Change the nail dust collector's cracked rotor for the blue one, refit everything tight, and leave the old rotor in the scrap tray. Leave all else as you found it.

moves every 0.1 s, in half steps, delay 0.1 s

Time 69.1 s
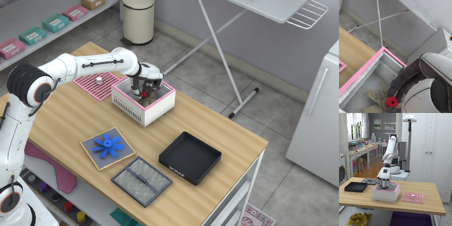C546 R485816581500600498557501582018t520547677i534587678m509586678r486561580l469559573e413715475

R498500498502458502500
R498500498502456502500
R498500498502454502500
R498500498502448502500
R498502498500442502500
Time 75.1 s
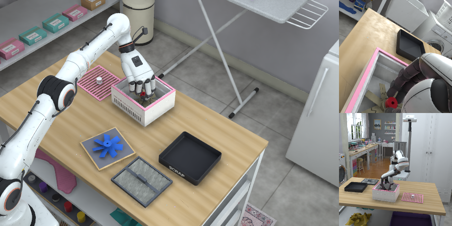C546 R485816581500600500560500420018t521546677i533586678m509585678r486558582l470558575e417756511

R500502494500464500500t500513496
R500500494502458500500
R500500496502448500500r499502499
R500500496500436500500
R500500496500430498500
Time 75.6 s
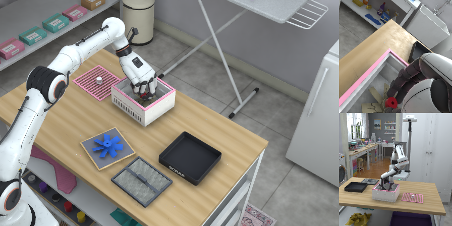C546 R485816581499600500583501445018t522546677i533586678m509584678r486560580l469559572e412737502

R500500496502428498500
R498500496502426500500
R498500496502426500500
R498500496504426500500
R498500496504424500500
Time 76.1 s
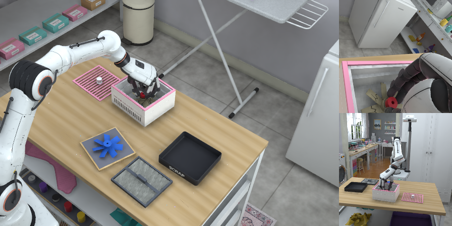C546 R485816581499600499598501518018t522546676i533586678m509585678r485561579l469559572e408718483

R498500496502434500500t498512497
R498500496502446500500
R498500496502454502500
R498500496502456502500
R500500496502458502500
